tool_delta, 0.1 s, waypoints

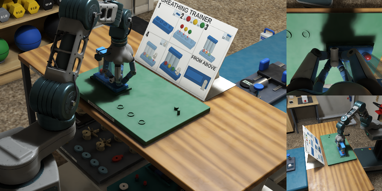R -69 967 1549, 0 100 2, 8 -2 100, 14, tips 0 -16 155, 17 0 156, 0 17 156, -16 0 155. Camera 1035, 1 56 83, 100 -2 0

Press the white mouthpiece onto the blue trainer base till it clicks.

R500500512502500500486t500521487i468500478m500468477r531500478
